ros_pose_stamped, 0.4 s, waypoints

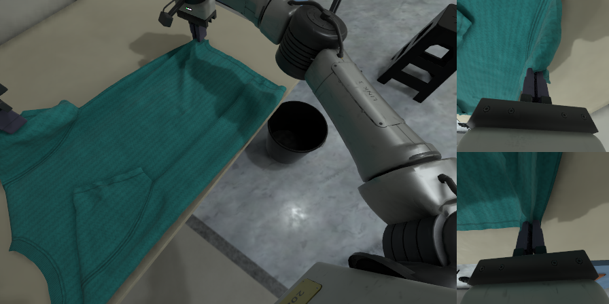R 712 -311 42, 0 0 -100, 93 38 0, 4. L 641 175 112, 0 0 -100, 94 35 0, 2. Base. Head -37 66. Camera 207 -36 464, 32 -24 -92, -60 -80 0
right_pose: {position: {x: 0.7121, y: -0.3107, z: 0.0416}, orientation: {x: 0.557, y: 0.830, z: -0.001, w: 0.001}}
right_gripper: {position: 0.0045}
left_pose: {position: {x: 0.6408, y: 0.1749, z: 0.1119}, orientation: {x: 0.569, y: 0.823, z: -0.002, w: 0.001}}
left_gripper: {position: 0.0021}
base: {forward: 0.0000, left: 0.0000, turn_left: 0.000}
head: {pan: -0.648, tilt: 1.157}

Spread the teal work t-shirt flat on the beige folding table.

right_pose: {position: {x: 0.7087, y: -0.3105, z: 0.0548}, orientation: {x: 0.577, y: 0.817, z: 0.003, w: 0.002}}
right_gripper: {position: 0.0000}
left_pose: {position: {x: 0.6108, y: 0.1674, z: 0.1385}, orientation: {x: 0.584, y: 0.812, z: -0.001, w: 0.000}}
left_gripper: {position: 0.0000}
